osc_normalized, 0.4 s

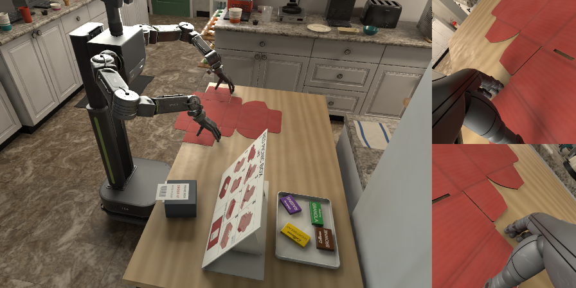R 552 -223 897, -10 -1 -99, 99 9 -10, 81, tips 13 -11 103, 18 89 104, 4 90 105, -11 90 102, -24 88 86. L 550 238 897, -9 2 -100, -99 8 9, 81, tips 13 11 103, 18 -89 104, 3 -90 106, -11 -90 102, -24 -88 86. Base. Camera 776 -1311 1757, -13 76 -63, 98 19 3

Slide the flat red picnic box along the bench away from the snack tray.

[0.013, -0.005, -0.009, 0.001, 0.003, 0.000, -1.00, 0.000, 0.000, 0.000, 0.000, 0.000, 0.000, -0.005, 0.007, -0.004, 0.000, 0.000, 0.000, 0.000, 0.000, 0.000, 0.012, -0.003, -0.006, 0.000, 0.000, 0.000, -1.00, 0.000, 0.000, 0.000, 0.000, 0.000, 0.000, 0.000, 0.000, 0.000, 0.000, 0.000, 0.000, 0.000, 0.000, 0.000, -0.165, 0.020, 0.000]
